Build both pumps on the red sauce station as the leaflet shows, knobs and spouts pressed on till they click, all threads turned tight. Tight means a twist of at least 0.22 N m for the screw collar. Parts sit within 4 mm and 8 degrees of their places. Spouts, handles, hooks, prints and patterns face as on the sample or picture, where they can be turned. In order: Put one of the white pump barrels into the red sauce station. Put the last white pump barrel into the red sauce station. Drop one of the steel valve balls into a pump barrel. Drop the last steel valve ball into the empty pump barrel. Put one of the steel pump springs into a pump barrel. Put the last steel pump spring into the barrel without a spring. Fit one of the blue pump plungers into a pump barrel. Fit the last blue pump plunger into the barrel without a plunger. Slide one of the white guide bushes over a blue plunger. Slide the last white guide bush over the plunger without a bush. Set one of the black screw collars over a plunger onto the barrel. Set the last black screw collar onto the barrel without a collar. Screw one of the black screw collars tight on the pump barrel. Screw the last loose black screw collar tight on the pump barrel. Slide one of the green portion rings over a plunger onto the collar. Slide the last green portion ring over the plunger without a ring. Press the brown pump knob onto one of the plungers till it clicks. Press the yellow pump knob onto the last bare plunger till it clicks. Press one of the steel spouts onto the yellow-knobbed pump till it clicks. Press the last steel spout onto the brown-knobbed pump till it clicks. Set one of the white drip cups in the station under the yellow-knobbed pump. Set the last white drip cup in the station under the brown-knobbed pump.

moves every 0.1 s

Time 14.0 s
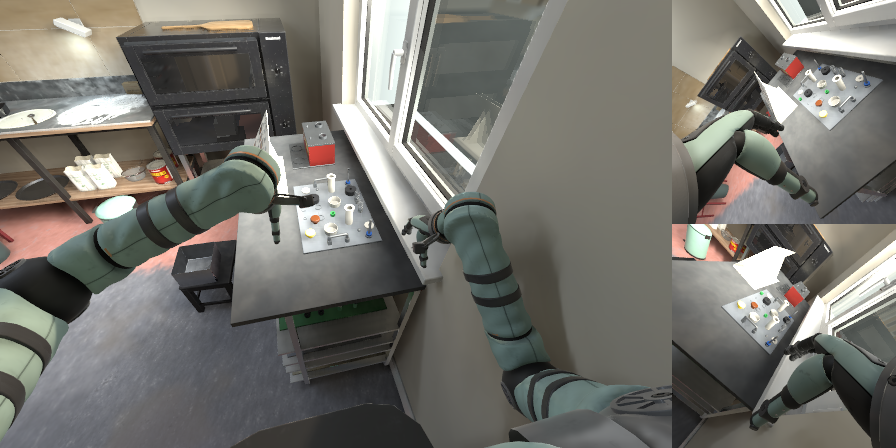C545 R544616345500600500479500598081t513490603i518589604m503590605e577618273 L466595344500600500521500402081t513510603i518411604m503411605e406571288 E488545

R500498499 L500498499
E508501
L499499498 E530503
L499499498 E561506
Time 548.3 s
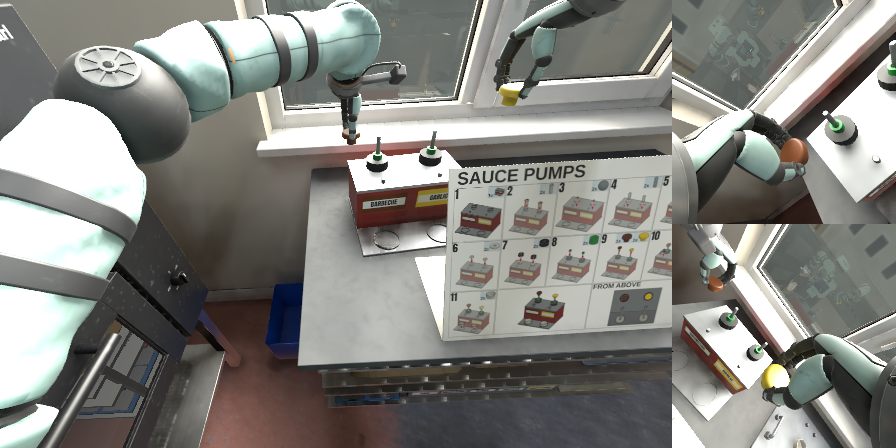C543 R567533359500600500477500597031t513516605i520559605m506560605e587514268 L503558381501600500509500400030t514483604i519440605m506441605e452517303 E513531

B546506504
B541505504
B535504504
B528503503
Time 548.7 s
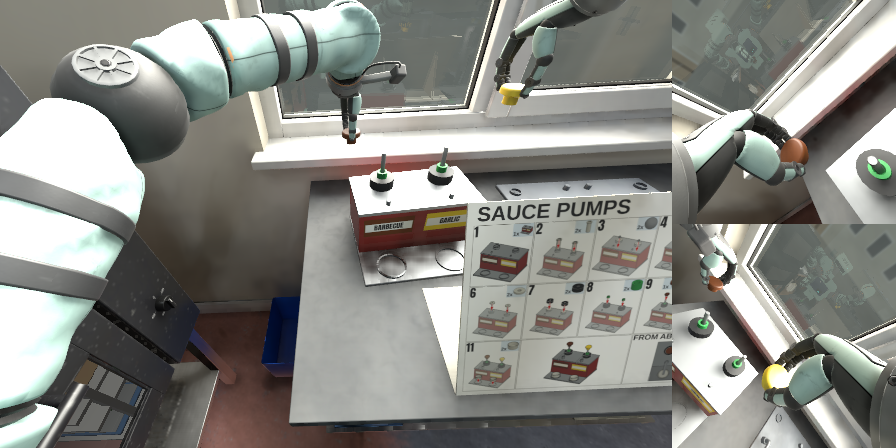C543 R567533359500600500477500597031t512516604i520559605m506560605e587513269 L503558381501600500509500400030t514483604i519440605m506441605e452516304 E513531

Lt504459481m499518493 B521502502
B513501501
B506501500
hold
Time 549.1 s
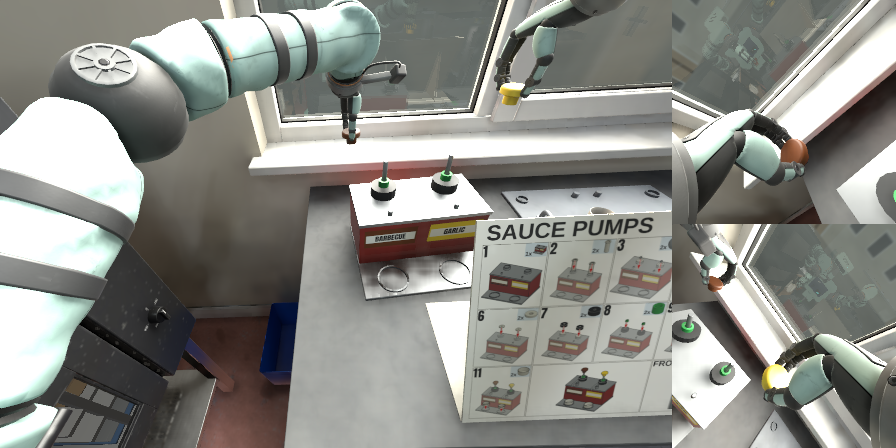C543 R567533358499600500476500597031t512516604i520559605m506560605e587513267 L503558381501600500509500400030t513483604i519440605m506441605e451516302 E513531

hold
hold
Rt504531490m499484494
hold
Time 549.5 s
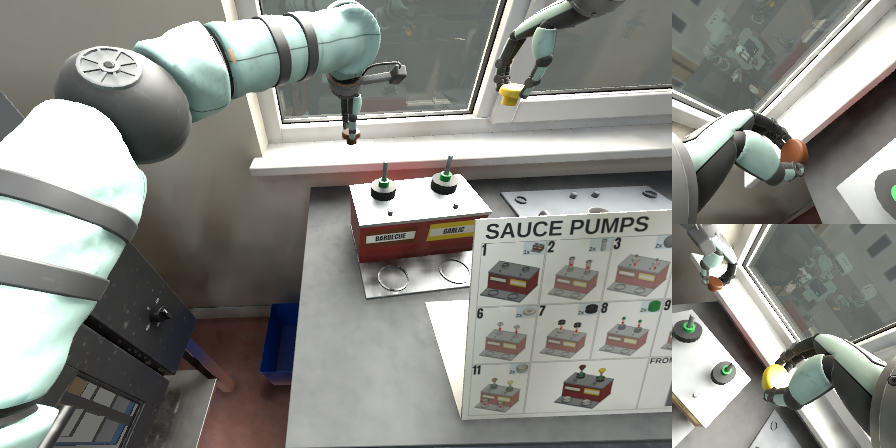C543 R567533359500600500476500597031t512516604i520559605m506560605e587514269 L503558381501600500509500400030t513483604i519440605m506441605e452517303 E513531

hold
hold
hold
L502497494500504500500
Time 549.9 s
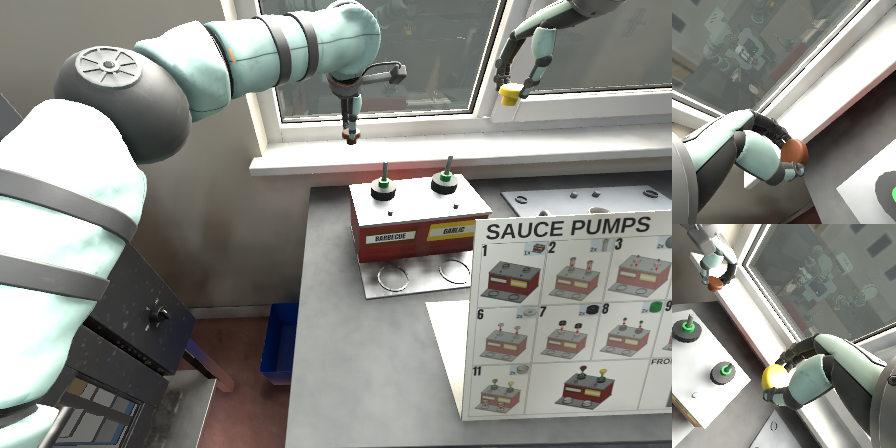C543 R567533359500600500477500597031t512516605i520559605m506560605e587514268 L503558381501600500509500400030t513483604i519440605m506441605e452517303 E513531

L505497491500509500500
L508496489500513500500
L510495486500515499500
R499499498 L511494485500516499500
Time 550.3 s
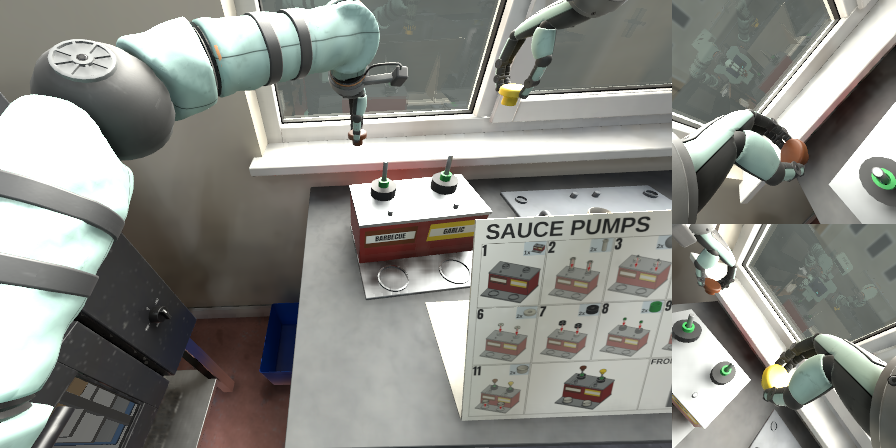C543 R567533359500600500476500597031t512516605i520559605m506560605e586514269 L507557377501600500491500400030t513483604i519440605m506441605e448515303 E513531

L511494484500517500500
L512495484500518500500
L512495485499518499500
L512495485499517499500
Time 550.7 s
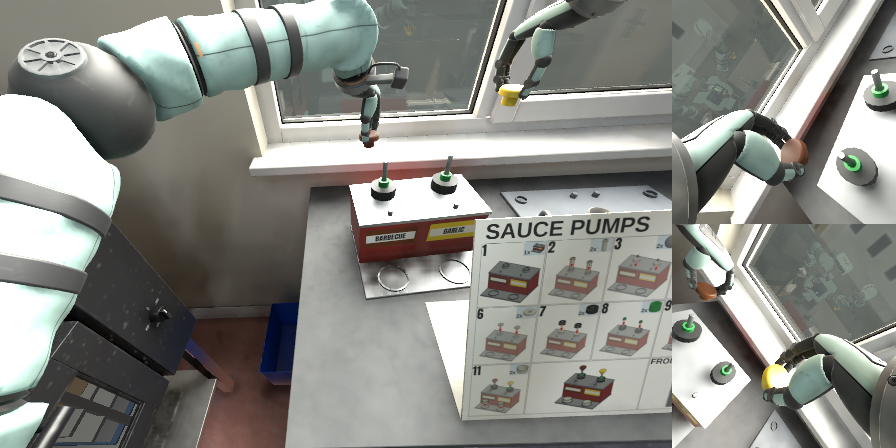C543 R567533359500600500477500597031t512516605i520559605m506560605e587514269 L512555372501600500468500405030t513483604i519440605m506441605e444516303 E513531

L511495485500517500500
L511494485500517500500
L511494485499516499500
L509496488500513499500
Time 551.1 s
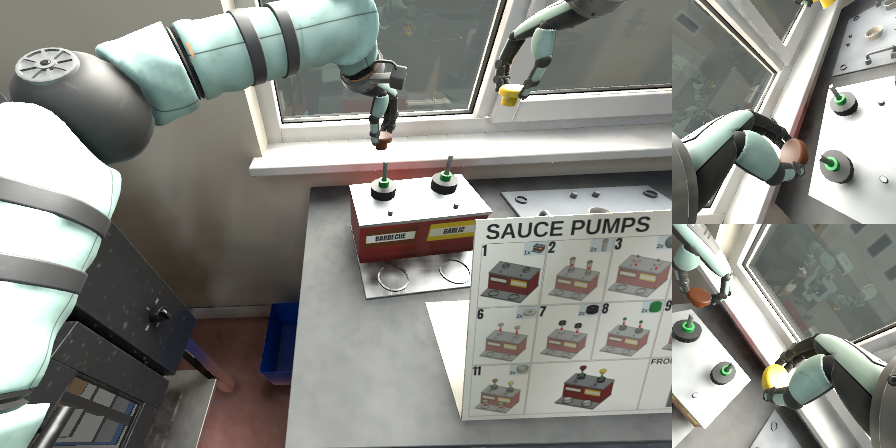C543 R567533359500600500477500597031t512516605i520559605m506560605e587514269 L518553365501600499442500418030t513483604i519440605m506441605e442517304 E513531

L506497491500509500500
L502497495500505500500
hold
hold
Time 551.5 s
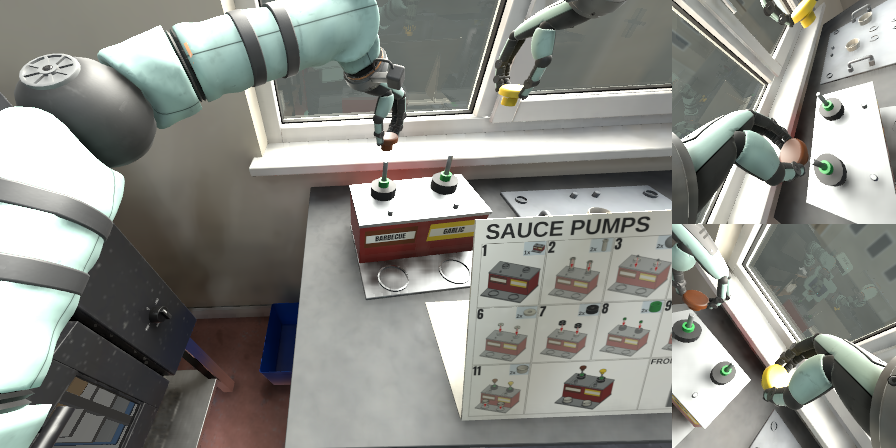C543 R567533359500600500477500597031t512516605i520559605m506560605e587514269 L519553363501600499435500424030t513483604i519440605m506441605e442518304 E513531

hold
L500507498501500501500e502502500
L501515498502500501500e501503501
L500515498502500501500
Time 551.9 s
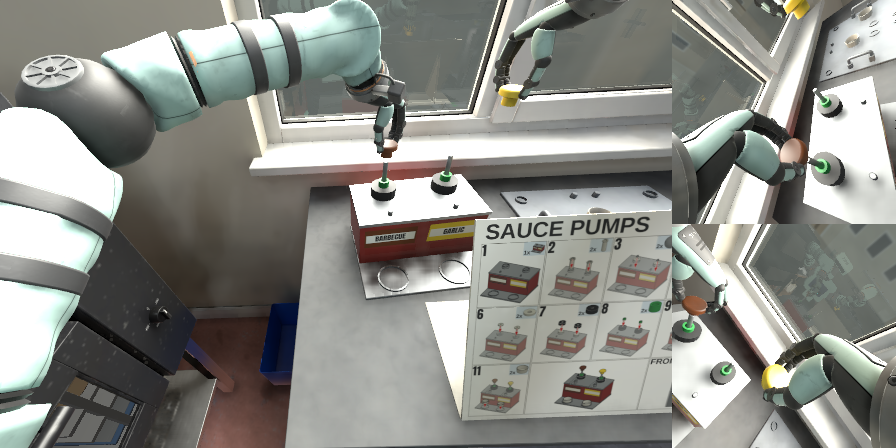C543 R567533359500600500477500597031t512516605i520559605m506560605e587514269 L520557363500600501435501424030t513483604i519440605m506441605e442519305 E513531

L499512498
L499512498
L500511499
L499511499
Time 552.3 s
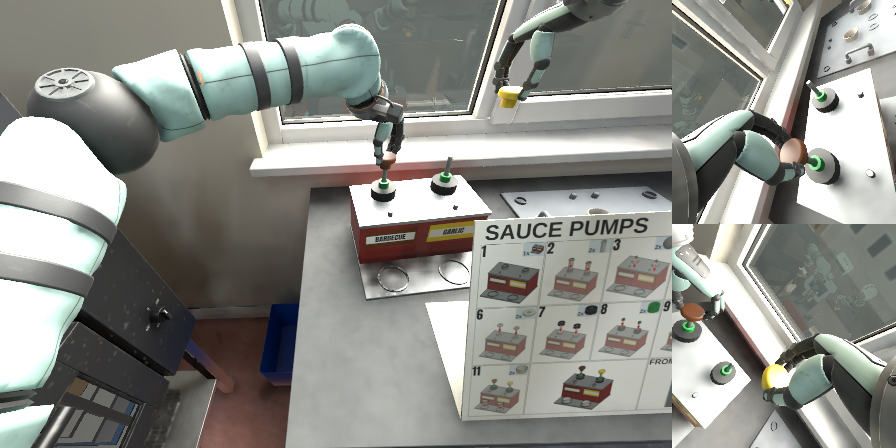C543 R567534359500600500477500597031t512516605i520559605m506560605e587514269 L520563363500600501435501424030t513483604i519440605m506441605e441521306 E513531

L499510498
L499513499
L499516501i498522493m498519491
L499516501
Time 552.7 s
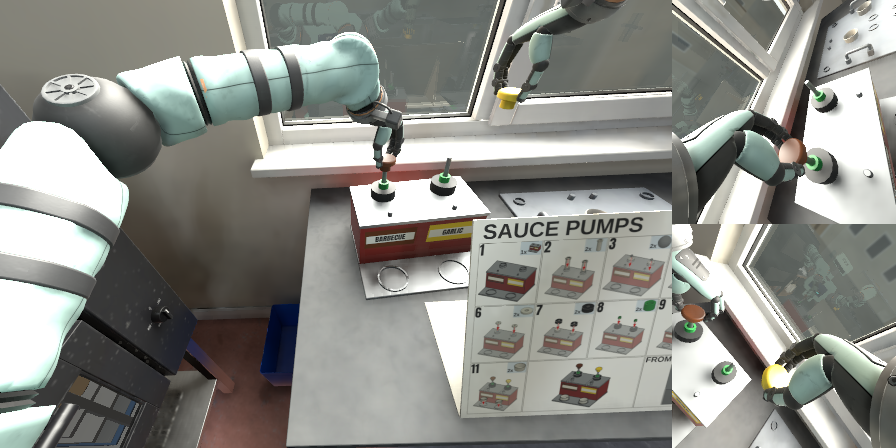C543 R567534360500600500477500597031t512516605i520559605m506560605e587515271 L520564364501600502435502424030t513483604i520440605m505441605e441522308 E513531

L499514501
L499507502
Rt504531490 L499501502
L499500501
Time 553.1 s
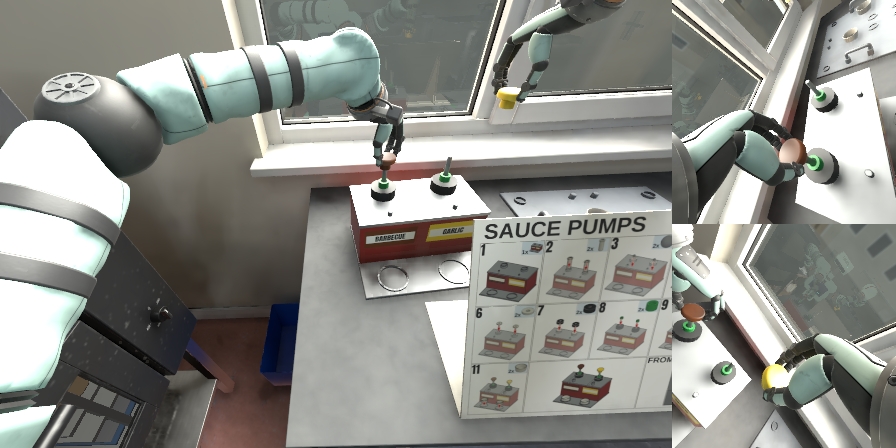C543 R567534360499600500477500597031t513516605i520559605m506560605e586515270 L520563364500600501435501424029t513483604i521440605m503442604e441522306 E513531

L499500499
hold
hold
hold
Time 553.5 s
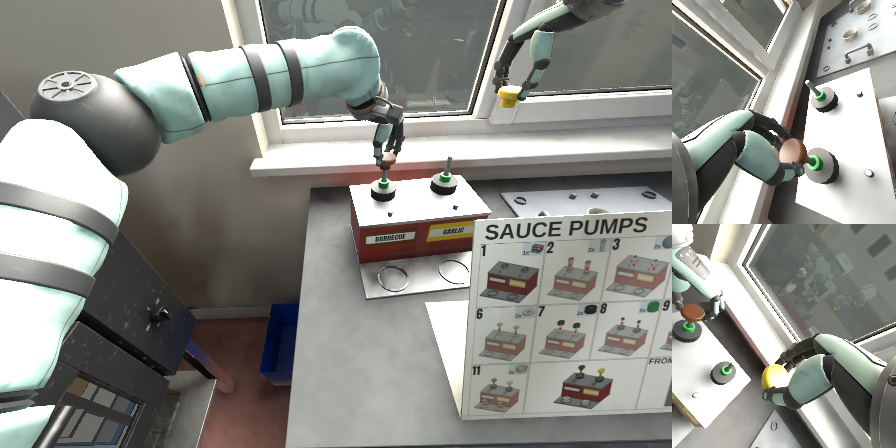C543 R567534359500600500477500597031t513516605i520559606m505560605e587514269 L520563363500600501435501424029t513483604i521440605m503442604e441521306 E513531

L499499499t504462484i497520493m502517493
L499497499t503469489i497517495m502514495
L499496499t502476493i498513497m502510497
L499495499t502481496i498510498m500509498
